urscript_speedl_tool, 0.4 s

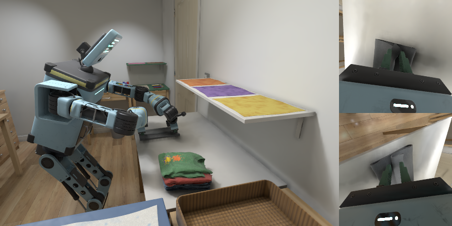R -196 550 1207, -3 81 58, -20 -58 79, 22. L 29 553 1254, 13 79 59, 19 57 -80, 22. Base. Camera 598, 0 33 95, 100 1 0

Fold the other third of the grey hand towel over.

speedl(in_tool([-0.006, -0.039, -0.049, 0.08, 0.01, 0.00]), a=5) # right
rq_move(194) # right
speedl(in_tool([0.015, 0.037, -0.048, -0.07, -0.02, -0.01]), a=5) # left
rq_move(197) # left
set_base([0.000, 0.000, 0.000])
